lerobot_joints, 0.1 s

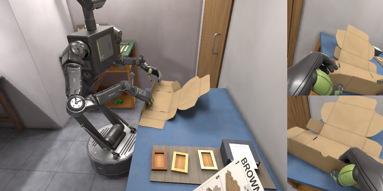R joints 35 46 -65 119 33 -49 68, 402 -47 32, -11 48 -87, 98 22 0, 0, tips 15 44 122, 17 56 124, 4 55 124, -13 56 121, -28 55 109. L joints -28 27 0 130 41 -30 53, 378 163 75, 36 -81 -46, -92 -39 -3, 40, tips 15 -20 124, 21 -74 126, 4 -75 125, -13 -75 121, -27 -77 109. Torso joints 426. Base. Camera 801 -939 694, -36 76 -54, 92 39 -6
{"right_j1.pos": 35.3, "right_j2.pos": 45.9, "right_j3.pos": -64.8, "right_j4.pos": 119.4, "right_j5.pos": 32.7, "right_j6.pos": -48.5, "right_j7.pos": 68.3, "right_grip.pos": 0, "right_thumb_x.pos": 14.5, "right_thumb_y.pos": 43.8, "right_thumb_z.pos": 122.3, "right_index_x.pos": 17.3, "right_index_y.pos": 56.2, "right_index_z.pos": 124.0, "right_middle_x.pos": 3.6, "right_middle_y.pos": 54.8, "right_middle_z.pos": 123.8, "right_ring_x.pos": -12.6, "right_ring_y.pos": 56.2, "right_ring_z.pos": 121.4, "right_little_x.pos": -27.6, "right_little_y.pos": 55.2, "right_little_z.pos": 109.3, "left_j1.pos": -27.6, "left_j2.pos": 26.9, "left_j3.pos": 0.1, "left_j4.pos": 129.7, "left_j5.pos": 41.0, "left_j6.pos": -30.3, "left_j7.pos": 52.9, "left_grip.pos": 41, "left_thumb_x.pos": 14.6, "left_thumb_y.pos": -19.7, "left_thumb_z.pos": 124.1, "left_index_x.pos": 20.6, "left_index_y.pos": -73.9, "left_index_z.pos": 125.8, "left_middle_x.pos": 3.8, "left_middle_y.pos": -74.6, "left_middle_z.pos": 125.5, "left_ring_x.pos": -12.8, "left_ring_y.pos": -74.8, "left_ring_z.pos": 121.4, "left_little_x.pos": -27.2, "left_little_y.pos": -76.9, "left_little_z.pos": 109.4, "t1.pos": 425.6, "forward.pos": 0.0, "left.pos": 0.0, "turn_left.pos": 0.0}

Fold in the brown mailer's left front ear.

{"right_j1.pos": 34.4, "right_j2.pos": 45.7, "right_j3.pos": -65.3, "right_j4.pos": 117.3, "right_j5.pos": 33.2, "right_j6.pos": -46.4, "right_j7.pos": 67.4, "right_grip.pos": 0, "right_thumb_x.pos": 20.2, "right_thumb_y.pos": 77.7, "right_thumb_z.pos": 102.0, "right_index_x.pos": 19.5, "right_index_y.pos": 36.4, "right_index_z.pos": 114.5, "right_middle_x.pos": 4.3, "right_middle_y.pos": 48.3, "right_middle_z.pos": 120.4, "right_ring_x.pos": -12.2, "right_ring_y.pos": 54.9, "right_ring_z.pos": 121.6, "right_little_x.pos": -27.6, "right_little_y.pos": 55.1, "right_little_z.pos": 109.3, "left_j1.pos": -20.4, "left_j2.pos": 33.3, "left_j3.pos": -4.8, "left_j4.pos": 121.5, "left_j5.pos": 48.6, "left_j6.pos": -27.5, "left_j7.pos": 51.0, "left_grip.pos": 41, "left_thumb_x.pos": 14.6, "left_thumb_y.pos": -19.5, "left_thumb_z.pos": 124.1, "left_index_x.pos": 20.6, "left_index_y.pos": -73.9, "left_index_z.pos": 125.8, "left_middle_x.pos": 3.9, "left_middle_y.pos": -74.2, "left_middle_z.pos": 124.8, "left_ring_x.pos": -12.8, "left_ring_y.pos": -74.6, "left_ring_z.pos": 121.4, "left_little_x.pos": -27.2, "left_little_y.pos": -76.7, "left_little_z.pos": 109.4, "t1.pos": 425.5, "forward.pos": 0.0, "left.pos": 0.0, "turn_left.pos": 0.0}
